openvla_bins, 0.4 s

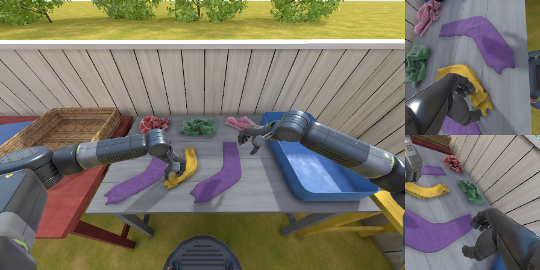R 193 52 586, 0 70 71, -50 -62 61, 50, tips 15 14 125, 21 80 125, 4 79 125, -13 80 122, -27 82 109. L -131 182 603, -33 83 46, -70 12 -71, 44, tips 14 -17 124, 22 -76 126, 4 -76 126, -13 -76 122, -28 -78 109. Base. Head 0 43. Camera 1387, 0 -70 -71

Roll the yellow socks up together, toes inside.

128 128 128 128 128 128 134 128 128 128 128 128 128 128 128 128 128 128 128 128 128 128 124 130 127 160 154 102 114 129 127 129 127 129 127 128 128 128 128 128 128 128 128 128 128 128 128 128 128
